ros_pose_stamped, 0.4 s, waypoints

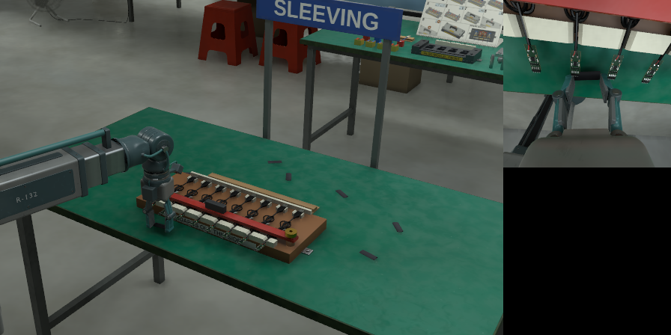R 553 171 25, 0 0 -100, 66 -75 0, 44. Base. Camera 186 -1218 903, 37 81 -45, 91 -41 1
pose: {position: {x: 0.5533, y: 0.1710, z: 0.0253}, orientation: {x: 0.935, y: 0.355, z: -0.001, w: 0.001}}
gripper: {position: 0.0436}
base: {forward: 0.0000, left: 0.0000, turn_left: 0.000}

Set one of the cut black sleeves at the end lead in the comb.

pose: {position: {x: 0.5590, y: 0.1803, z: 0.0670}, orientation: {x: 0.905, y: 0.425, z: -0.001, w: 0.001}}
gripper: {position: 0.0398}
base: {forward: -0.0002, left: 0.0003, turn_left: 0.000}
